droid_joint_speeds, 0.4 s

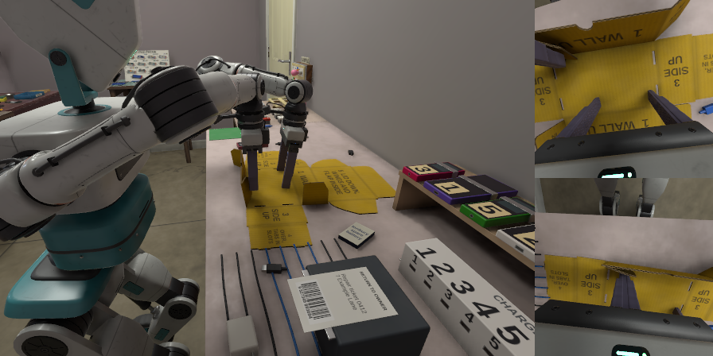R joints 118 7 -103 85 -62 84 -106, 428 21 46, 1 0 -100, 1 100 0, 0. L joints 116 15 -122 64 129 -88 38, 527 129 17, -16 0 -99, 1 100 0, 110. Torso joints 246. Camera 405 -637 405, 8 89 -46, 100 -10 -1

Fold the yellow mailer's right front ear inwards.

[0.13, 0.02, 0.14, -0.26, 0.11, 0.30, -0.17, 1.00, 0.00, 0.00, 0.00, 0.00, 0.00, 0.00, 0.00, 0.14, 0.000]
